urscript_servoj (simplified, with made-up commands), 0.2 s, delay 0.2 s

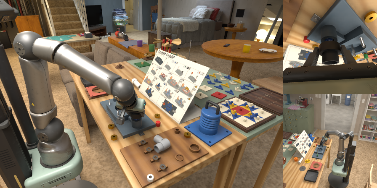R joints 36 -1 -9 118 39 69 -107, 396 -168 94, 41 42 -81, -71 70 0, 57. Torso joints 294. Base. Camera 105 -767 542, 42 78 -47, 88 -48 -1
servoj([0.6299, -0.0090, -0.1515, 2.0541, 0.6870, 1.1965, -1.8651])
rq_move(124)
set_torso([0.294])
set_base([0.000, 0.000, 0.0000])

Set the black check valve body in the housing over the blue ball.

servoj([0.6314, -0.0058, -0.1533, 2.0626, 0.6866, 1.1844, -1.8733])
rq_move(147)
